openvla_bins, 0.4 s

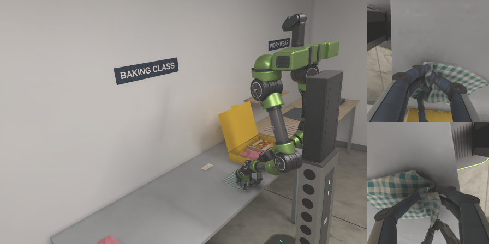R 498 417 1738, -12 93 34, 48 35 -80, 32, tips 0 -25 145, 12 24 146, -12 24 147. L 416 446 1685, 23 80 56, -83 -13 53, 0, tips 0 5 145, 12 -3 147, -12 -3 147. Base. Camera 1040, -10 -94 -32

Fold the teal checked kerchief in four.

128 117 126 128 128 128 65 128 128 128 128 128 128 128 128 128 128 128 128 128 128 128 1 128 128 128 128 128 128 128 128 128 128 128 128
